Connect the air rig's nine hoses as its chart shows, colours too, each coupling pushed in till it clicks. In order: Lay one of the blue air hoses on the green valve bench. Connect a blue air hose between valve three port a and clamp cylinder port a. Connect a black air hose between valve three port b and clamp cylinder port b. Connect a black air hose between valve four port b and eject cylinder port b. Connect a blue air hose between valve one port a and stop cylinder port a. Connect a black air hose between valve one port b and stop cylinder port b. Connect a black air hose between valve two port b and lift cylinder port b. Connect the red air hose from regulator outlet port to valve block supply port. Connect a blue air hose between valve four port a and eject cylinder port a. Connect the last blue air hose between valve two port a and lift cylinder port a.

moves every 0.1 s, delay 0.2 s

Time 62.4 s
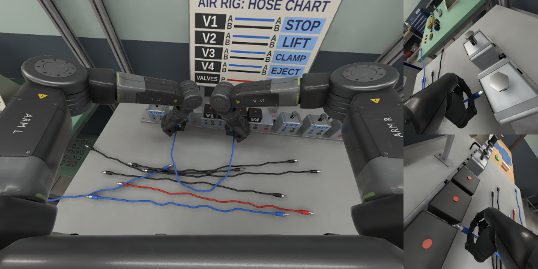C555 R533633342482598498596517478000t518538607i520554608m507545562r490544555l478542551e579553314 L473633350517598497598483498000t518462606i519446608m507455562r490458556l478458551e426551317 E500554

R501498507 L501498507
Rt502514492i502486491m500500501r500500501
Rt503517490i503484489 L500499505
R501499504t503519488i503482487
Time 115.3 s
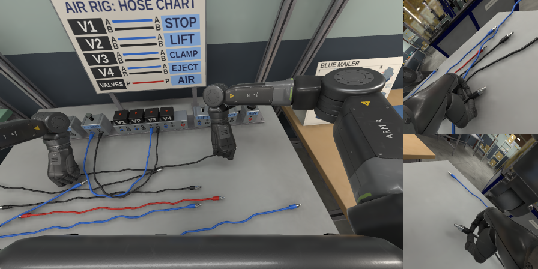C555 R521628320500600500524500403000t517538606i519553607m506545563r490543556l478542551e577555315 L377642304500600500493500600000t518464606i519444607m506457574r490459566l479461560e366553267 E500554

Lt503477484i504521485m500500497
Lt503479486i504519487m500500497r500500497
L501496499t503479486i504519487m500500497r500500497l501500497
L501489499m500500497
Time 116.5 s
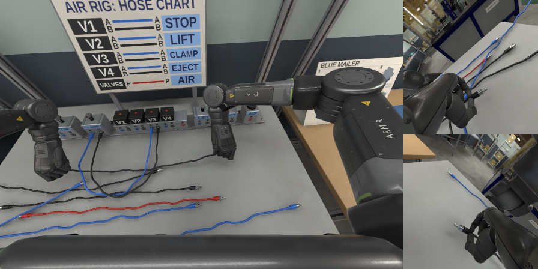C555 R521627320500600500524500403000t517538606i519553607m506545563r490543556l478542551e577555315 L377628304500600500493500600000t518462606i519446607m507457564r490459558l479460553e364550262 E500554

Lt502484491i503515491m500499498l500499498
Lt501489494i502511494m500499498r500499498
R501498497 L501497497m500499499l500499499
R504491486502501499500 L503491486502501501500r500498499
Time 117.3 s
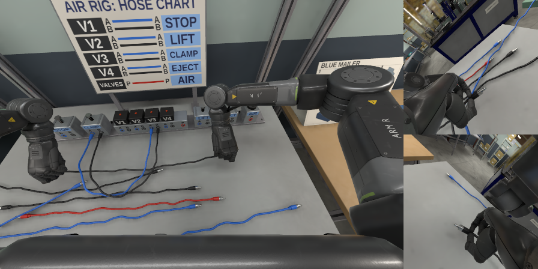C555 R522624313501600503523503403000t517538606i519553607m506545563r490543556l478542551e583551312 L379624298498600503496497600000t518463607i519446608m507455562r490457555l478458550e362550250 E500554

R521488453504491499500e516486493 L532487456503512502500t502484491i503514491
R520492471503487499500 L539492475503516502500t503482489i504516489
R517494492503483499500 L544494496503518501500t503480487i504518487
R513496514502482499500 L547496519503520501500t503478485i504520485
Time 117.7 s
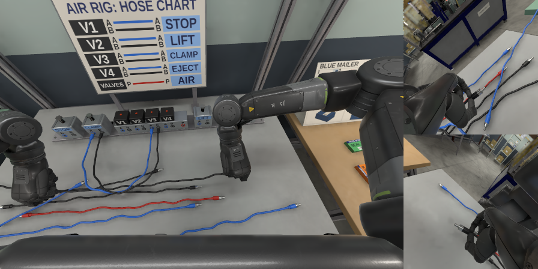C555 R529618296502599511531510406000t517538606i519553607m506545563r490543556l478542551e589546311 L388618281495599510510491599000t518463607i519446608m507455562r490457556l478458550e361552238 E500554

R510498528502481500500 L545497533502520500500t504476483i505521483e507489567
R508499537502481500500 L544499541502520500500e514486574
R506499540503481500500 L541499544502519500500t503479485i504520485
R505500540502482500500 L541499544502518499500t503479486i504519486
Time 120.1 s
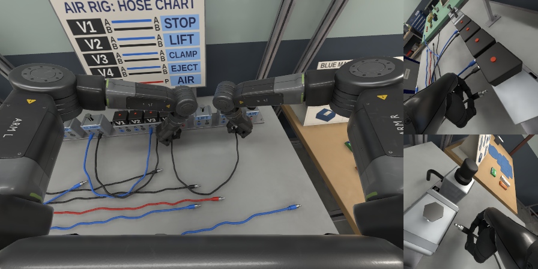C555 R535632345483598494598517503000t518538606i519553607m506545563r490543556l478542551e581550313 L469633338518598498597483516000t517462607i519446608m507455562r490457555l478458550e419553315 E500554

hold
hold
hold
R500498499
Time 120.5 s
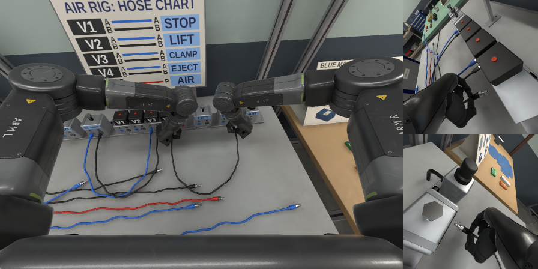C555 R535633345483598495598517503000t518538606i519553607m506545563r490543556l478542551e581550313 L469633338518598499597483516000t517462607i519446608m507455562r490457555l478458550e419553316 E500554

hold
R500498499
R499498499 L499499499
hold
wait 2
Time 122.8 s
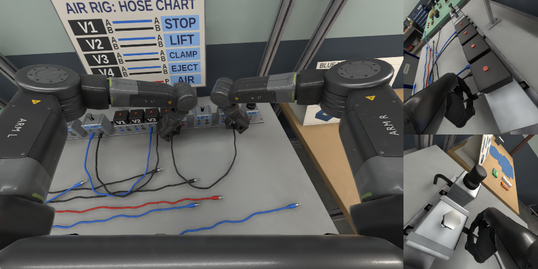C555 R533633352483598494598517502000t517538606i519553607m506545563r490543556l478542551e577551316 L468633344517598502596482522000t514461606i519446609m507455563r490457556l478458550e421554317 E500554

hold
R500499504
hold
hold
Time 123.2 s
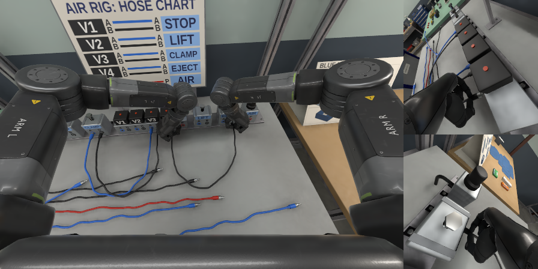C555 R533633352483598495598517502000t517538606i519553607m506545563r490543556l478542551e576551316 L468633344517598502596482522000t514461606i519446609m507455563r490457556l478458550e421554317 E500554

L499498499
L499497492
L500497488
L500498487t506478484i505521483r499500499
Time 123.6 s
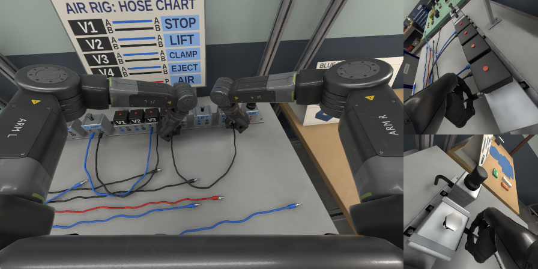C555 R533633352483598494598517502000t517538606i519553608m506545563r490543556l478542551e576551316 L468633344518598503596482522000t515461606i519446608m507455563r490457556l478458550e420554317 E500554

L501499491t505482488i504518487m500500499
L500499495t504486492i503514491m500500498r500499498l500499499
Lt504488493i502512492m500500499
Lr500500499
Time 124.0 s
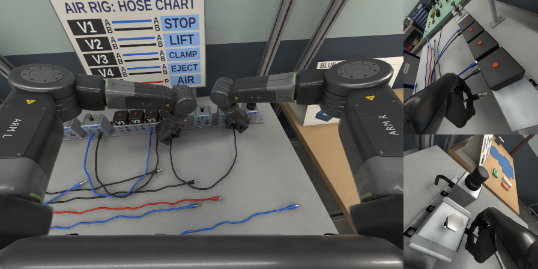C555 R533633352483598494598517502000t517538606i519553608m506545563r490543556l478542551e576551315 L468633339518598503596482522000t515461606i519446608m507455562r490457555l478458550e419553316 E500554

Lt504488493m500500501r500501501l500501501
hold
hold
R499497505
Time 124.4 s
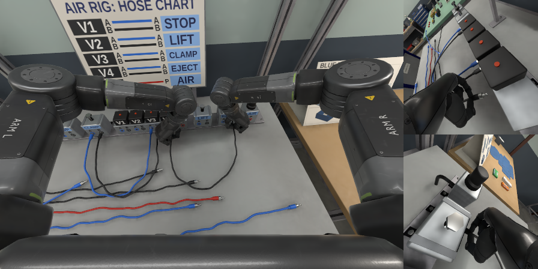C555 R533633352483598494598517502000t517538606i519553608m506545563r490543556l478542551e576551315 L468633339518598503596482522000t515461607i520446609m507455562r490457555l478458550e418553316 E500554

R498497507
R498497509
R498497511
R499497511
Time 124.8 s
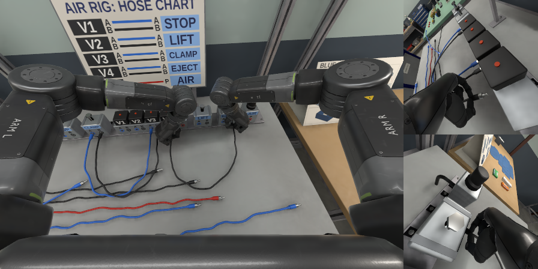C555 R533633352483598494598517502000t517538606i519553608m506545563r490543556l478542551e576551316 L468633339517598503596482522000t515461607i520446609m507455562r490457556l477458550e418553316 E500554

R499497511
Rt505523483i506478482
hold
hold
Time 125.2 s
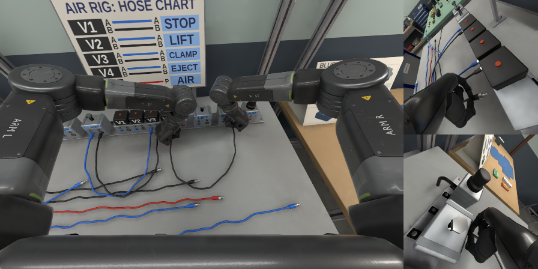C555 R533633354483598494598517502000t516538606i519554608m506545563r490543556l478542551e575552316 L468633339517598503596482522000t515461607i520446609m507455562r490457556l477458550e418553316 E500554

hold
R499498504
R499498501
R499498498e501496500
R500498496e501495500
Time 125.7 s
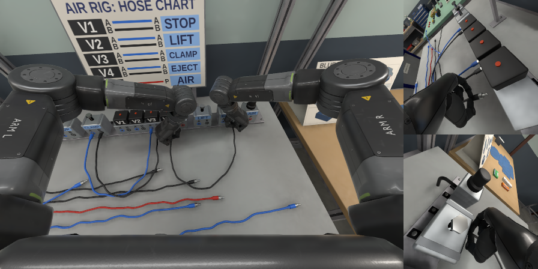C555 R533633354483598494598517502000t517538606i519554608m506545563r490543556l478542551e575551316 L468633339517598503596482522000t515461607i520446609m507455562r490457556l477458550e418553316 E500554

R500498496
hold
hold
hold
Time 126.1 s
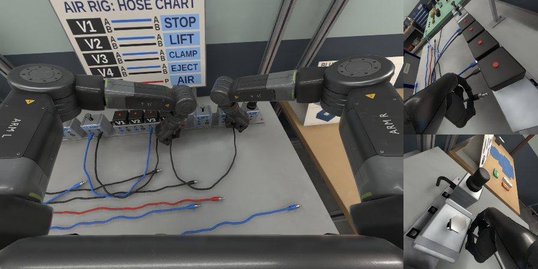C555 R533633352483598495598517502000t517538606i519553608m506545563r490543556l478542551e576550314 L468633339518598502596482522000t515461607i520446609m507455562r490457556l477458550e418553315 E500554

L500498497498505500500
L499497497497509500500
L499498499497508500500
L499498502
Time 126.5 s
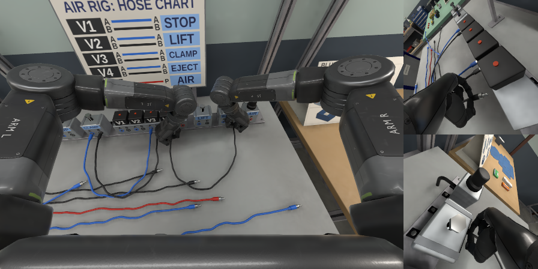C555 R533633352483598495598517502000t517538606i519553608m506545563r490543556l478542551e576550314 L468632338518598499597483517000t515461607i520446609m507455562r490457556l477458550e418553315 E500554

hold
hold
L501498497
L502497496
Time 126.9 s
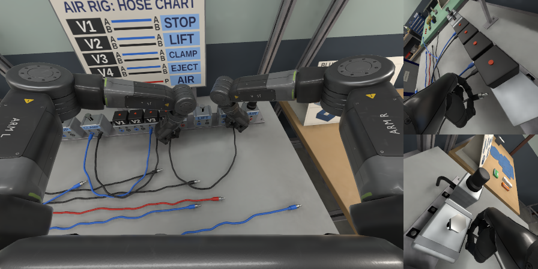C555 R533633352483598495598517502000t517538606i519553608m506545563r490543556l478542551e576550314 L468632339518598497598483514000t515461607i520446609m507455562r490457556l477458550e418553315 E500554

L502497496
hold
hold
hold
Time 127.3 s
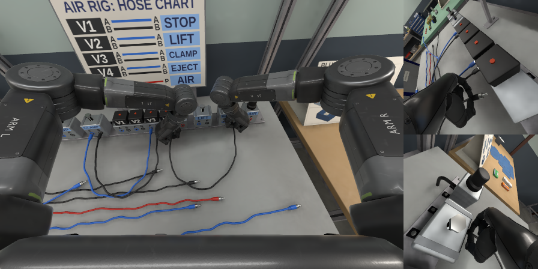C555 R533633352483598495598517502000t517538606i519553608m506545563r490543556l478542551e576550314 L468632338518598497598483514000t515461607i520446609m507455562r490457556l477458550e418552315 E500554

hold
R500499496 L505504496501497505500
L509509493501494511500
L511515492501493513500
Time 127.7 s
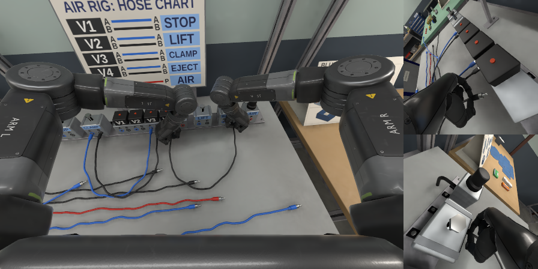C555 R533633352483598495598517502000t517538606i519553608m506545563r490543556l478542551e576550314 L469632338516599498598485515000t515461607i520446609m507455562r490457556l477458550e420553315 E500554

L509517493501494512500
L505519495501496508500
L502517497
L499510498
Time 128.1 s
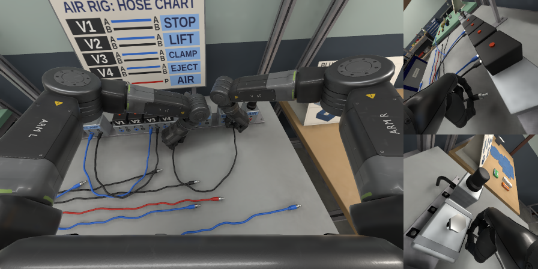C555 R533633352483598495598518502000t517538606i519553608m506545563r490543556l478542551e576550314 L471639335501600500597499523000t515461607i520446609m507455562r490457556l477458550e431558317 E500554

hold
L500500499
L500500499l501500500
Lt504487492i501513491
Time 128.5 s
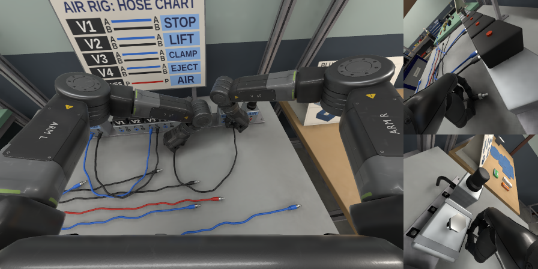C555 R533633352483598495598517502000t517538606i519553608m506545563r490543556l478542551e576550314 L471641336500600500597500523000t515462607i520446608m507455562r490457556l477458550e432560317 E500554

R500499497 Lt504484491i502515490
Lt504486492i501514491m500501501r500500501l500500501
Lt503495496i500504496m500501505r500500503l501502502
Lt503505499i499493499m500501507r500502507l501503505
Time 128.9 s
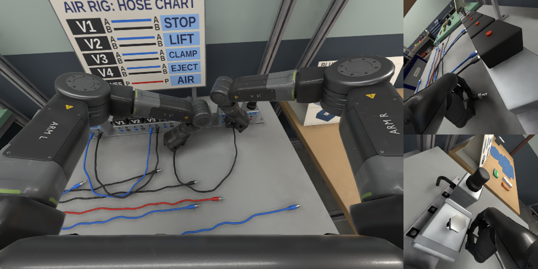C555 R533633352483598495598517502000t517538606i519553608m506545563r490543556l478542551e576550314 L471642336500600500597500523000t515461606i519446608m507455562r490457556l478458551e432560317 E500554

Lt503509501i499489499m500502509r500503508l501502508
Lt503509502i499489500m500500504r500502506
Lt501506501m500500502r500501503
Lt500502500i499499501m500499503r500500502
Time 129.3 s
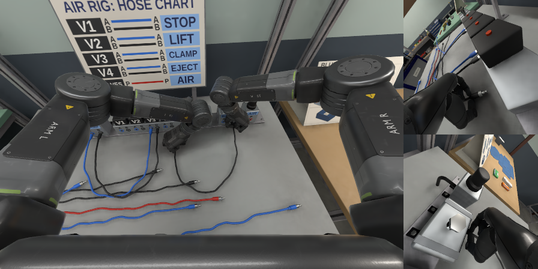C555 R533633352483598495598517502000t517538606i519553608m506545563r490543556l478542551e576550314 L471642336500600500597500523007t518469607i518437607m507457571r490460564l479461558e432560317 E500554

hold
L500499499
L500500499t499499500i500501500
L500501499
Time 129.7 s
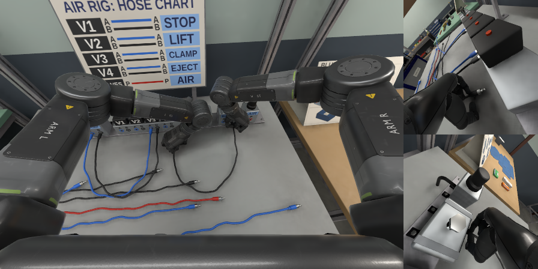C555 R533633352483598495598517502000t517538606i519553608m506545563r490543556l478542551e576550314 L471642336500600500597500523011t518471607i517435608m507456574r490460566l479461559e432560317 E500554

hold
hold
hold
Lt500496499i500505500
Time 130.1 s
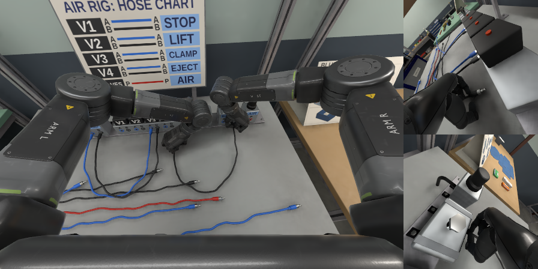C555 R533633352483598495598517502000t517538606i519553608m506545563r490543556l478542551e576550314 L471642336500600500597500523010t517470607i518436608m507456574r490460566l479461559e432560318 E500554

hold
Lt500496500
Li500504500
Lt500498500i500504500
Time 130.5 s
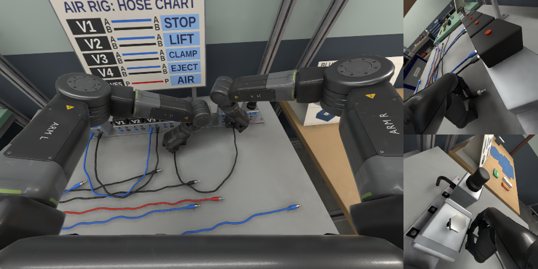C555 R533633352483598495598517502000t517538606i519553608m506545563r490543556l478542551e576550314 L471642336500600500597500523004t517467606i518440607m507456574r490460566l479461559e432560317 E500554

Lt500498500i500504501
Lt500498500i500504501
Lt500497500i500502501
Lt501497498i501504498
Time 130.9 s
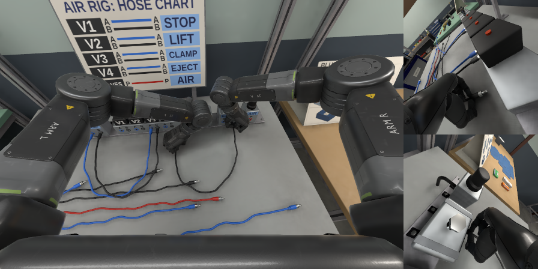C555 R533633352483598495598517502000t517538606i519553608m506545563r490543556l478542551e576550314 L471642336500600500597500523000t517465607i519444608m507456574r490460566l479461559e432560318 E500554

Lt502487492i503513492m500500497r500500497l500500498
Lt503479486i504520486
Lt503478485i505520485m500500497r500500497l501500497
L500496499i505520485m500500497r500500497
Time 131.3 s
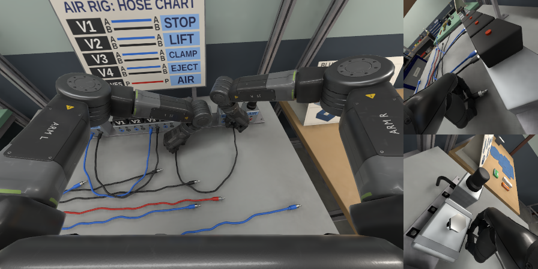C555 R533633352483598495598517502000t517538606i519553608m506545563r490543556l478542551e576550314 L471642336500600500597500523000t518462605i519446607m507456572r490460564l479461558e432560317 E500554

L500489499m500500497r500500497l501499498
L500480498i505520486m500500497r500500497l500500498
L500473496t503479485m500500497r500500497l500500498
L501469493t503478485i505521485m500500497l500500498e497480501
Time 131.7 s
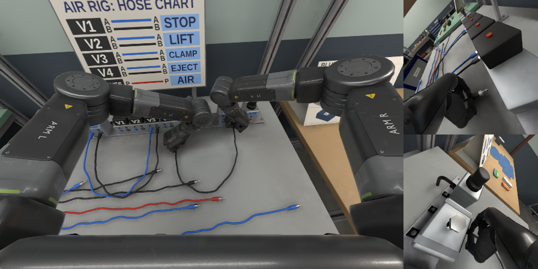C555 R533633352483598495598517502000t517538606i519553608m506545563r490543556l478542551e576550314 L472638335500600500597500523000t518462605i519446607m507456568r490460560l479460555e432558317 E500554

L502469491m500500497r500499497l500499498
L502476491
L501487494m500500497l500499498
hold
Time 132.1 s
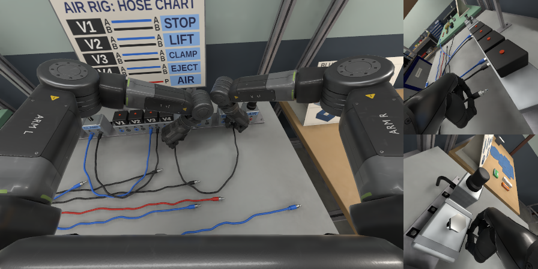C555 R533633352483598495598518502000t517538606i519553608m506545563r490543556l478542551e576550314 L472628333500600500597500523000t518462606i519446607m507456565r490459558l479459553e430551318 E500554

Lm500499498r499499499
hold
Rt504523484
Rt503516490i504485488m500500502r500499502l500499501 Lr500498499l500499499
Rt502503498i501499496m500499504r500499503l501498505
Rt501493501i499509499m500499509r500498508l501498506
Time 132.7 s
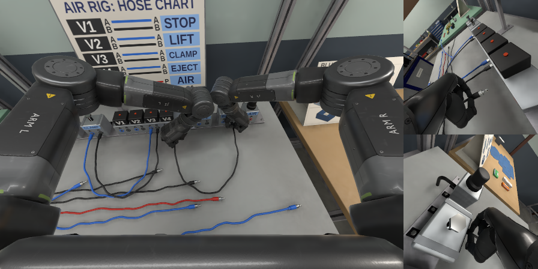C555 R533633352483598495598517502000t517538606i519554608m506545563r490543556l478542551e576550314 L472627333500600500597500523000t518462606i519446607m507455562r490458556l478459551e430551318 E500554

Rt501490502i499511499m500499506r500499505l501498507
Rt500490502i498510500
Rt500495500i499505501m500500502r500500502
Rt500500499i500500501m500500504l500500501
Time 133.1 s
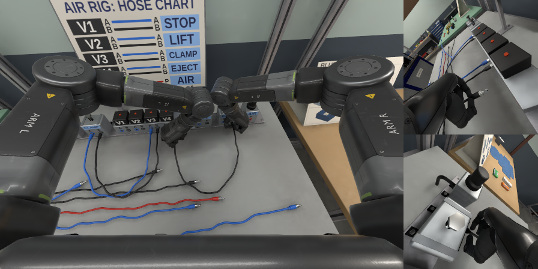C555 R533633352483598495598517502009t518530607i518564607m506544570r490541563l479539558e576550315 L472627333500600500597500523000t518462606i519446607m507455562r490457556l478458550e430551318 E500554

R500498499r500500502l500500501 L499497499
R500490498r500500502 L500488495e500488500
R501480495500502500500 L499478491500500499500e498474499
R504470486500505500500r500499501 L498474487500501495500e491467497
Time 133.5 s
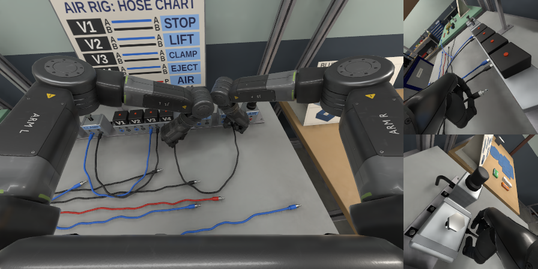C555 R533632352483598494598517502009t518530606i518564608m507543574r490541565l479539560e576549314 L472626332500600500597500523000t518462606i519446607m507455562r490457556l478458550e430550318 E500554

R508467477500508500500e509488498 L495478485500502492500e483469494
R512473472500513500500e522487492 L493489491500503490500e477481493
R515482471501517501500e523492491 L492500500500503491500
R517490473502520501500 L492511512499502492500
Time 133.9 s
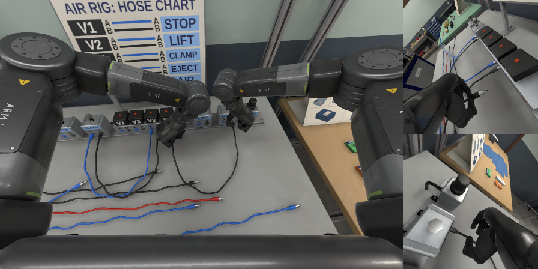C555 R536622345482598497598517492009t518530606i518564608m507543574r490540566l479539560e582544313 L471619328509600500597492521000t518462606i519446607m507455562r490457556l478458550e424539316 E500554

R516494477502521501500 L494518518499502494500
R516497480501521501500 L495523519
R516498481501521501500 L497523516
R516499482502521500500 L498522512501500499500
